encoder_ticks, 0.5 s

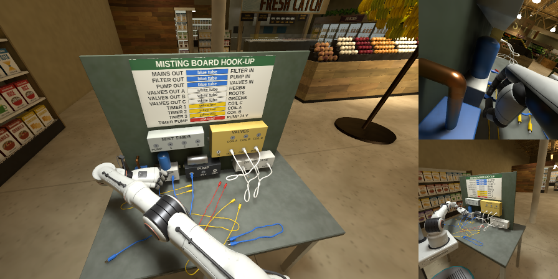R joints -58 76 30 -94 131 97, 592 469 859, 35 -20 -92, 14 -96 26, 0, tips 20 53 154, 26 81 158, 9 64 89, -14 62 79, -32 60 72. Torso joints 502. Base. Camera 26 162 1584, 81 3 -59, 4 -100 0
1392,2918,2389,983,3540,3146,0,20,53,154,26,81,158,9,64,89,-14,62,79,-32,60,72,502,0,0,2048

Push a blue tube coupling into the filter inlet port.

1397,2943,2343,963,3557,3112,0,27,75,142,31,56,142,9,64,88,-15,62,79,-31,59,71,502,0,0,2048
